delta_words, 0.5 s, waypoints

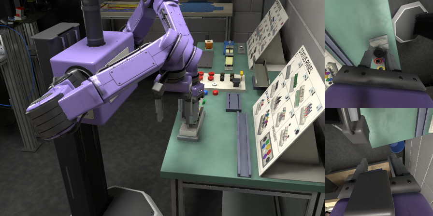R 13 491 816, 0 100 0, 97 0 -25, 70. L 64 580 974, 0 100 0, -76 0 65, 36. Camera 672, -2 49 87, 100 4 0

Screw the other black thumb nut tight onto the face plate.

R right 0 L right 0 cw 71 close 12
